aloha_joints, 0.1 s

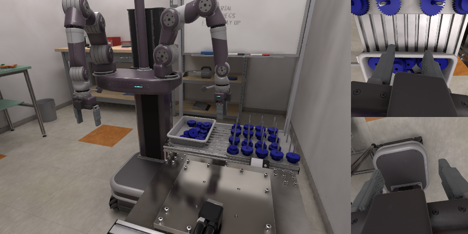R joints -17 17 41 111 0 11 17, 333 -106 131, 0 0 -100, 0 -100 0, 94. L joints 90 14 46 110 5 6 -16, 62 475 127, 1 6 -100, 98 -19 0, 47. Torso joints 579. Base. Camera 1045 582 524, -87 -31 -39, -33 94 -2
[1.571, 0.241, 0.810, 1.921, 0.092, 0.113, -0.280, 0.50, -0.293, 0.302, 0.716, 1.937, -0.002, 0.188, 0.295, 1.00, 0.579, 0.000, 0.000, 0.000]

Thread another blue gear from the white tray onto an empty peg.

[1.655, 0.139, 0.892, 2.038, 0.137, 0.049, -0.409, 0.50, -0.293, 0.302, 0.716, 1.938, 0.000, 0.187, 0.293, 1.00, 0.579, 0.000, 0.000, 0.000]
